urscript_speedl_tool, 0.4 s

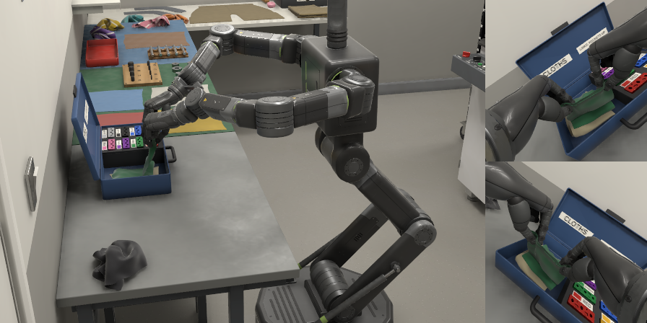R -293 814 1898, -20 93 -30, -85 -32 -41, 0, tips 14 39 125, 24 49 125, 4 49 126, -10 43 56, -22 42 51. L -284 807 1802, -30 93 20, 95 32 -5, 0, tips 14 -39 124, 26 -48 125, 4 -49 126, -10 -43 56, -22 -42 51. Base. Camera 1808, 0 44 90, 100 1 0

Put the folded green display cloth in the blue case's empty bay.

speedl(in_tool([-0.017, 0.022, 0.036, -0.06, -0.02, -0.02]), a=5) # right
rq_move(255) # right
set_thumb([0.000, 0.000, 0.000]) # right
set_index([0.000, 0.000, 0.000]) # right
set_middle([0.000, 0.000, 0.000]) # right
set_ring([0.000, 0.000, 0.000]) # right
set_little([0.000, 0.000, 0.000]) # right
speedl(in_tool([-0.016, -0.026, 0.038, 0.07, -0.02, 0.03]), a=5) # left
rq_move(255) # left
set_thumb([0.000, 0.000, 0.000]) # left
set_index([0.000, 0.000, 0.000]) # left
set_middle([0.000, 0.000, 0.000]) # left
set_ring([0.000, 0.000, 0.000]) # left
set_little([0.000, 0.000, 0.000]) # left
set_base([0.000, 0.000, 0.000])
